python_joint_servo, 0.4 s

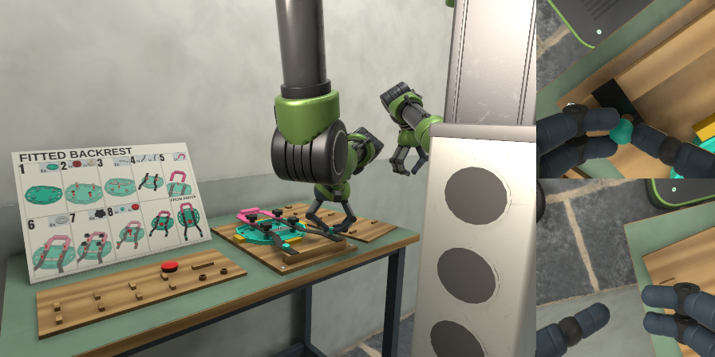R joints 29 -15 128 -37 -95 -120, 307 -425 167, 0 0 -100, 15 99 0, 23, tips 0 -20 129, 12 20 131, -12 20 131. L joints -64 6 86 -38 -107 -74, 315 -105 48, 0 0 -100, 66 76 0, 8, tips 0 13 129, 12 -13 130, -12 -13 130. Torso joints 741. Base. Camera -286 511 355, 81 -56 -19, -57 -82 0
right.servo_j([0.513, -0.257, 2.233, -0.650, -1.659, -2.100])
right.gripper.move(0.023)
right.move_thumb(0.000, -0.020, 0.129)
right.move_index(0.012, 0.020, 0.131)
right.move_middle(-0.012, 0.020, 0.131)
left.servo_j([-1.114, 0.113, 1.501, -0.670, -1.860, -1.288])
left.gripper.move(0.008)
left.move_thumb(0.000, 0.013, 0.129)
left.move_index(0.012, -0.013, 0.130)
left.move_middle(-0.012, -0.013, 0.130)
torso.move(0.741)
base.move(0.000, 0.000, 0.000)

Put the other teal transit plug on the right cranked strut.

right.move_index(0.012, 0.019, 0.131)
right.move_middle(-0.012, 0.019, 0.131)
left.servo_j([-1.106, 0.106, 1.500, -0.669, -1.847, -1.288])
left.gripper.move(0.000)
left.move_thumb(0.000, 0.009, 0.127)
left.move_index(0.012, -0.010, 0.129)
left.move_middle(-0.012, -0.009, 0.129)
base.move(0.000, 0.000, -0.001)
